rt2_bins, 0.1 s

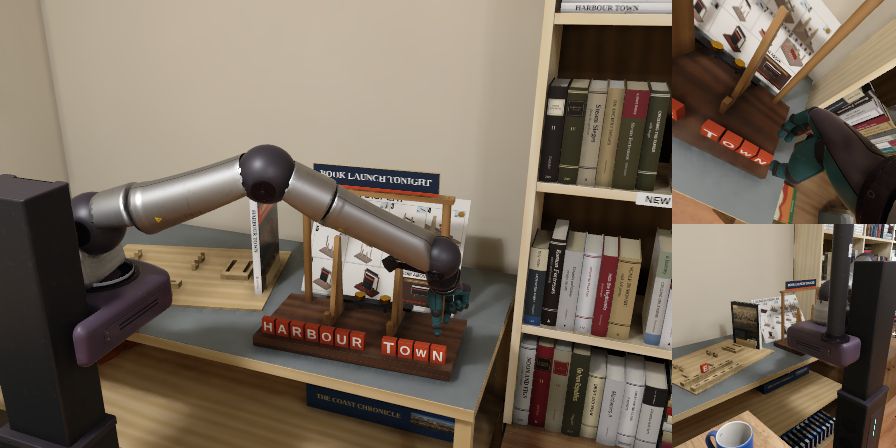R 397 -575 124, 4 0 -100, 100 4 4, 38, tips 15 20 124, 24 73 126, 7 73 126, -10 40 66, -21 39 60. Base. Camera -788 -826 802, 86 35 -36, 38 -93 -1

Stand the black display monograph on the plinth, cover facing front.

0 128 128 134 128 128 128 154 128 128 128 128 128 128 128 128 128 128 128 128 128 128 128 128 128 128
